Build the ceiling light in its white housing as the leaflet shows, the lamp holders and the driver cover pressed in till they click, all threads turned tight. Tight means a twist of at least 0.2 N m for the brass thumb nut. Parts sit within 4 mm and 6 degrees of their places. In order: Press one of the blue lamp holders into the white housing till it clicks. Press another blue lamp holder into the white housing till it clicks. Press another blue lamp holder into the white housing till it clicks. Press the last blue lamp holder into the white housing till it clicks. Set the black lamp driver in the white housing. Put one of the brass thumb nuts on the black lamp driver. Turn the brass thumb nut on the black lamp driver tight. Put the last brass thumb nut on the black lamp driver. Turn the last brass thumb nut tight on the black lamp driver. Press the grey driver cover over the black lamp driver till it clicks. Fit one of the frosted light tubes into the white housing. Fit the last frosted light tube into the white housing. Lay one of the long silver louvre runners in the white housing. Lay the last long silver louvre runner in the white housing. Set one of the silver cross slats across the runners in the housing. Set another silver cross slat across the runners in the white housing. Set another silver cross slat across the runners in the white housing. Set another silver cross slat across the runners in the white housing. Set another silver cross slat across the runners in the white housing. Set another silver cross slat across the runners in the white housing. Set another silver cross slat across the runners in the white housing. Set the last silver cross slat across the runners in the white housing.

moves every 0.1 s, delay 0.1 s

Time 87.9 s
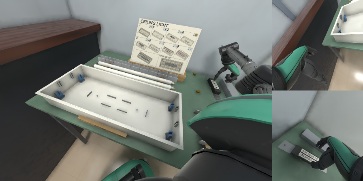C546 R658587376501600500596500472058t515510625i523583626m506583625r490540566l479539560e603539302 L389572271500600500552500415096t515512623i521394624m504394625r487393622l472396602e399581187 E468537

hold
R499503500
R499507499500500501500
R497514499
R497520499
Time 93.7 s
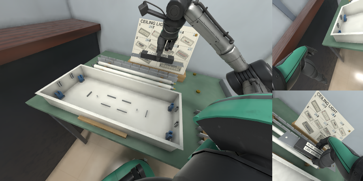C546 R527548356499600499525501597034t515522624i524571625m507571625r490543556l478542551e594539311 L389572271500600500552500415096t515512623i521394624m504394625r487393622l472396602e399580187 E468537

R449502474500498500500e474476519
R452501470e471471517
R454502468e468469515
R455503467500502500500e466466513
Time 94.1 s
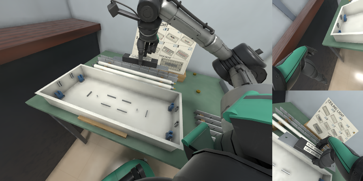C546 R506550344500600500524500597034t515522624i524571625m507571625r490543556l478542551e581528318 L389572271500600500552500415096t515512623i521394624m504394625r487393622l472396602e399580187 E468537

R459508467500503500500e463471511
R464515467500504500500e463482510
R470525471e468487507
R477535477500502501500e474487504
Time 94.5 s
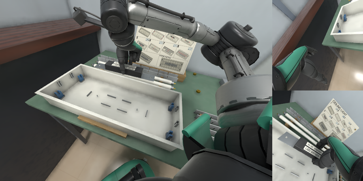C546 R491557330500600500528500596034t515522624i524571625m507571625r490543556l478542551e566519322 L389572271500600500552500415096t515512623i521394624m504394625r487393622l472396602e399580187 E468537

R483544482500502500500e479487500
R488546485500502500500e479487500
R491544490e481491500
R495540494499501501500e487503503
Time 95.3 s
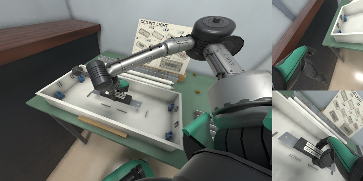C546 R484591324500600499531501595034t515522624i524571625m507571625r490543556l478542551e554520324 L389572271500600500552500415096t515512623i521394624m504394625r487393622l472396602e399581187 E468537

R500509499
R500503499
R500500500
hold
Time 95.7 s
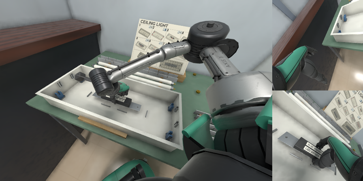C546 R484594324500600500531501595034t515522624i524571625m507571625r490543556l478542551e553521325 L389572271500600500552500415096t515512623i521394624m504394625r487393622l472396602e399581187 E468537

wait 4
R501498499
hold
hold
hold
R500500499501500501500
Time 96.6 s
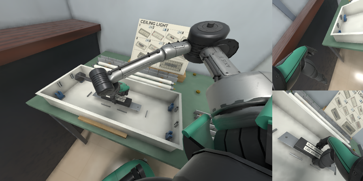C546 R484593324500600500531501595034t515522624i524571625m507571625r490543556l478542551e554521325 L389572271500600500552500415096t515512623i521394624m504394625r487393622l472396602e399581187 E468537

R501502498
R501504497501499502500
R501505497501499503500
R501506498
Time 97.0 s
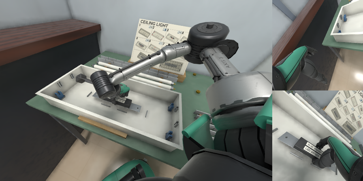C546 R484595323497600501530500595034t515522624i524571625m507571625r490543556l478542551e554522325 L389572271500600500552500415096t515512623i521394624m504394625r487393622l472396602e399581187 E468537

R501506499
R500506500
R500506500
R500506500
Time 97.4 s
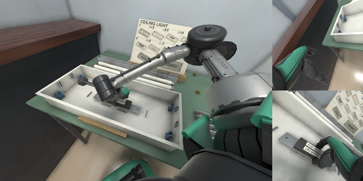C546 R484598323496600501530500595034t515521624i524571625m507571625r490543556l478542551e554523325 L389572271500600500552500415096t515512623i521394624m504394625r487393622l472396602e399581187 E468537

R500508500t504528491m499487495
R500509500t504530491m499486495
R501509500t505532489i498485496m499486495
Rt504537487i498482495m499484495
Rt504539485i498481494m499483494
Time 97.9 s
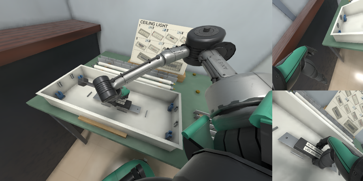C546 R484598323496600502530499595034t515521624i523570625m506570624r490543556l478542551e554524326 L389572271500600500552500415096t515512623i521394624m504394625r487393622l472396602e399581188 E468537

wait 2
R501507500
R501505500t504537487i498482495
R501500500t504536487m499484495e498496499
R501496500t503535488i498483495m499485495
R501493500t503533489i498484496
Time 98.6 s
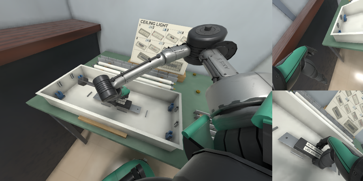C546 R484597323496600501530500595034t515522624i523570625m506570625r490543556l478542551e554522325 L389572271500600500552500415096t515512623i521394624m504394625r487393622l472396602e399581187 E468537

R500492500t503531490i499485496m500486495
R500496500t503529491
R500502500m500487496
R500505500t502528492i498486496
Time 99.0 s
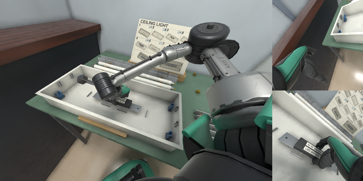C546 R484596323496600501530500595034t515521624i524570625m506571625r490543556l478542551e555522325 L389572271500600500552500415096t515512623i521394624m504394625r487393622l472396602e399581187 E468537

R500507500t502527492
R500507500i498486497m500487496
R501507500
R501508500t503531490i499484496m499486495
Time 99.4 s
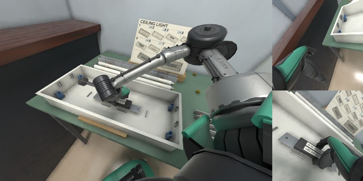C546 R484598323496600502530500595034t515522624i523570625m507571625r490543556l478542551e554523325 L389572271500600500552501415096t515512623i521394624m504394625r487393622l472396602e399581188 E468537

R501509500t504533489i498483495m499484494
Ri498483495
Rt504535488i498483495
Rt504537487i498482495m499484495
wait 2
R501507500
R501504500
R501500500
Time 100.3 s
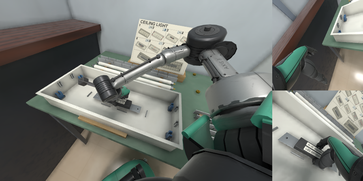C546 R484598323496600502530500595034t514521624i523570625m505570624r490543556l478542551e554523325 L389572271500600500552500415096t515512623i521394624m504394625r487393622l472396602e399581187 E468537

R501496499t504535488i499483495
R501493499
R500492498t504533489i499484495m500485494
R500496498t504531490i498485496m500486495
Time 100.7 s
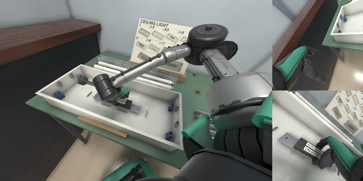C546 R485596323496600501530500595034t514521624i523570625m505570625r490543556l478542551e555522325 L389572271500600500552500415096t515512623i521394624m504394625r487393622l472396602e399581187 E468537

R499501498t503530491
R500505499i499486496m500487495
R500507500t503529491
R500507500
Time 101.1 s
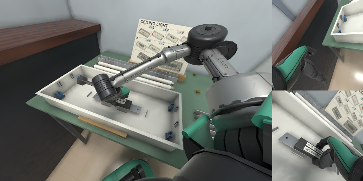C546 R484597322496600501530500595034t515521624i524570625m506570625r490543556l478542551e554523325 L389572271500600500552500415096t515512623i521394624m504394625r487393622l472396602e399581187 E468537

R500507500e496500500
R500508500t503531490i498485496
R500508500t504534489i498484496m499485496
Rt504538487i498482495m499484495
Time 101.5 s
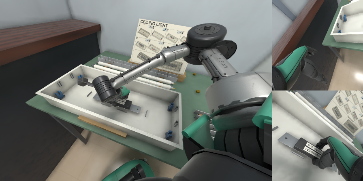C546 R484598323496600502530499595034t514521624i524570625m506570624r490543556l478542551e553522325 L389572271500600500552500415096t515512623i521394624m504394625r487393622l472396602e399581188 E468537

Rt505539486i498481495m499483495
Rt505538486m500483494
hold
Rt504537487i498482495
R501507500
R500504500t504536488i498483495m499484495
R500500500t504535488m499485495
R501496500t504534489i498484496
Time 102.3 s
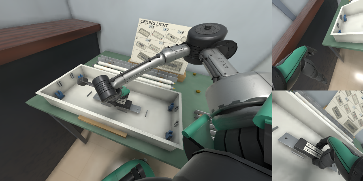C546 R484597322496600501530500595034t514521624i523570625m506570624r490543556l478542551e554522325 L389572271500600500552500415096t515512623i521394624m504394625r487393622l472396602e399581187 E468537

R501493500t504533489
R501492500t504532490m500485495
R501496500t504531490m500486495
R501501500t503530491i499485496
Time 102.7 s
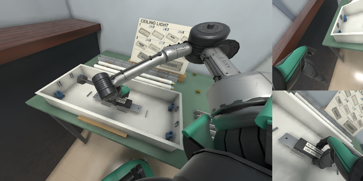C546 R485595322496600501530500595034t515521624i523570625m507571625r490543556l478542551e555522325 L389572271500600500552500415096t515512623i521394624m504394625r487393622l472396602e399580187 E468537

R500505500t503529491m499487496
R500507500
R500507500t503528492i498486496
R501507499
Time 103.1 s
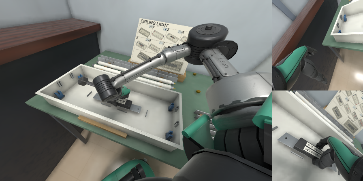C546 R485597323496600501530500595034t514521624i524570625m506571625r490543556l478542551e554523325 L389572271500600500552500415096t515512623i521394624m504394625r487393622l472396602e399581187 E468537

R501508499
R501509500t503530491i499485496m499486495
Rt504533490i498484496m499485495
Rt504536488i498483495m500484495
Rt505537487i498482495
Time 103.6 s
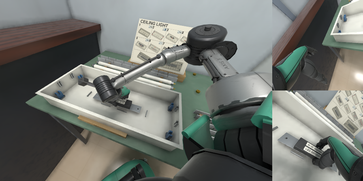C546 R484598323496600502530499595034t514521624i524570625m507570624r490543556l478542551e554523325 L389572271500600500552500415096t515512623i521394624m504394625r487393622l472396602e399581188 E468537

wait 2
R501506499
R501504499
R501500500
R501495500t504535488i498483495
R500493500t503534489
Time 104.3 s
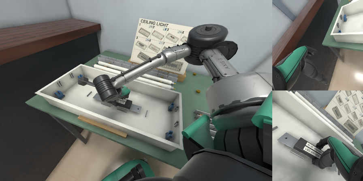C546 R485597322496600501530500595034t515521624i524570625m507571625r490543556l478542551e555523325 L389572271500600500552500415096t515512623i521394624m504394625r487393622l472396602e399580187 E468537

R498492500t503532490i498484496m499485495
R498496500t503530491i498485496m499486495
R499501500t503529491i498486496m499487495e496497499
R500506500t503527492
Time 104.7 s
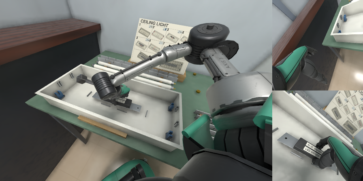C546 R484596323497600501530500595034t515521624i524570625m507571625r490543556l478542551e554522325 L389572271500600500552500415096t515512623i521394624m504394625r487393622l472396602e399581187 E468537

R500507500i498487497m499488496
R500507499
R500506499i499486497m499487496
R501508500t503529491i499485496
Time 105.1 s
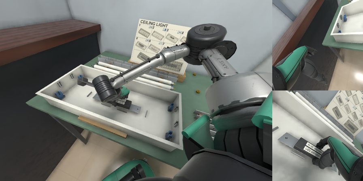C546 R484598323496600502530500595034t514522624i523571625m506571625r490543556l478542551e553523325 L389572271500600500552500415096t515512623i521394624m504394625r487393622l472396602e399581187 E468537

R501508500t503531491i498484496m500485495
R501508500t503532490
Rt503534489i498483495m499484494
hold
Rt504535488
Rt504536487i498482495
R501507500t505537487m500484495
R501505500
R501501500
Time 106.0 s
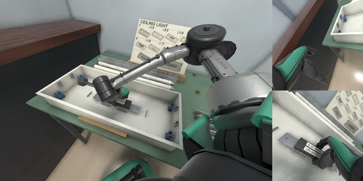C546 R484598323496600502530500595034t514521624i523570625m506570624r490543556l478542551e554523325 L389572271500600500552500415096t515512623i521394624m504394625r487393622l472396602e399581187 E468537

R501497500t504536487
R501494500t504535488i498483495
R500491499t504533489i499484496m499485495
R500491499t503532490m499486495
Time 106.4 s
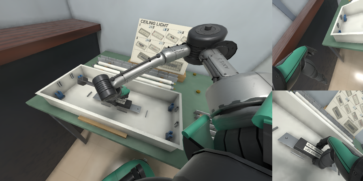C546 R484596323496600501530500595034t514521624i523570625m506571625r490543556l478542551e554522325 L389572271500600500552500415096t515512623i521394624m504394625r487393622l472396602e399581187 E468537

R500493499t503530491i499485496
Rt503529491i498486496m500487495
Rt503528492m500487496
Rt503527492m500488496
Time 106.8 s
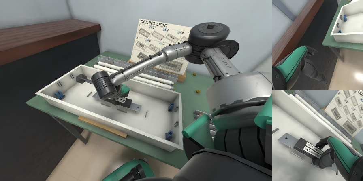C546 R484594323496600501530500595034t514521624i524570625m506571625r490543556l478542551e555522325 L389572271500600500552500415096t515512623i521394624m504394625r487393622l472396602e399581187 E468537

hold
R500499500i499487497
R500500501t503528492m499487496
R499502502500501500500i498486496
R499504502500502501500
R498504502
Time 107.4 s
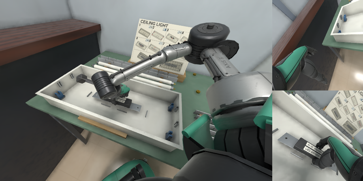C546 R484595323496600501531500595034t515521624i523570626m506571625r490543556l478542551e554522325 L389572271500600500552500415096t515512623i521394624m504394625r487393622l472396602e399581187 E468537

R499503501501501500500
R500502500
hold
hold
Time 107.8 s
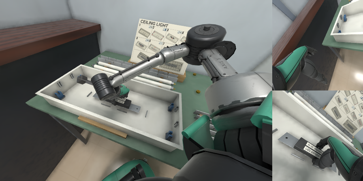C546 R484597324496600502532499595034t515521624i523570625m506571625r490543556l478542551e553523325 L389572271500600500552500415096t515512623i521394624m504394625r487393622l472396602e399581187 E468537

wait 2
R499499499499499500500
R499501499
R500502500
R501504500
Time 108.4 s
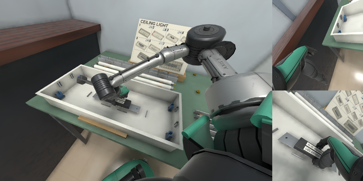C546 R483597323496600501531500595034t515521624i523570625m506571625r490543556l478542551e553523325 L389572271500600500552500415096t515512623i521394624m504394625r487393622l472396602e399581187 E468537

R500505500
R500506499t502529491m500487495e496500500
R500505499
R500504500
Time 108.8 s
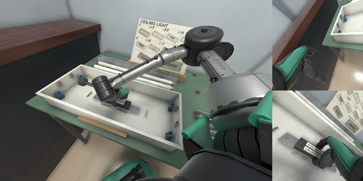C546 R483600323496600501531500595034t514521624i523570625m506571625r490543556l478542551e552524325 L389572271500600500552500415096t515512623i521394624m504394625r487393622l472396602e399581187 E468537

R500502500t502530491i499485496m500486495
hold
hold
R500500499t501523494i499489497m499489496
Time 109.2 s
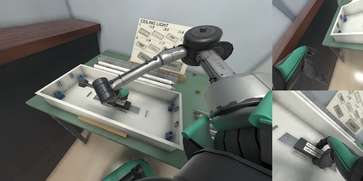C546 R483601323496600501532500595034t514521624i524570625m507570625r490543556l478542551e552524325 L389572271500600500552500415096t515512623i521394624m504394625r487393622l472396602e399581187 E468537

Rt500508499i499496499m500496499
Rt500499500i500501500m500501500
Rt500499500i500501500m500501500
Rt500499500i500502500m500502500
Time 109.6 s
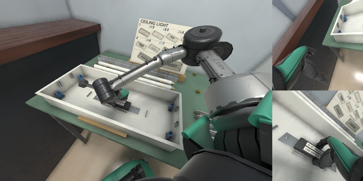C546 R483601323496600501531500595039t514519624i524572626m506572625r490543556l478542551e552524325 L389572271500600500552500415096t515512623i521394624m504394625r487393622l472396602e399581187 E468537

Rt500498500i500502500m500502500
Rt500495500i500505500m500506500r500499502l500499501
Rt500491500i500509500m500509500r500497503l501497503
Rt500494500r500498506l500499504
Rl501498504
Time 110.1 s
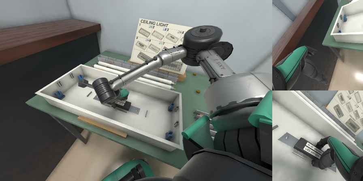C546 R483601323496600501531500595052t514512625i524579626m507580625r490540558l478540553e552524325 L389572271500600500552500415096t515512623i521394624m504394625r487393622l472396602e399581187 E468537

Rt501500500r500500503l501499505
Rr500500502
Rr500500502l500501503
Rr500500502l500500502
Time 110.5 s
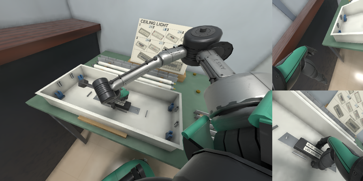C546 R483601323496600501531500595056t515511624i524582626m507582625r490540563l479539558e552524325 L389572271500600500552500415096t515512623i521394624m504394625r487393622l472396602e399581187 E468537

Rr500500502
Rr500500502
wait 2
R500497500
R500493500
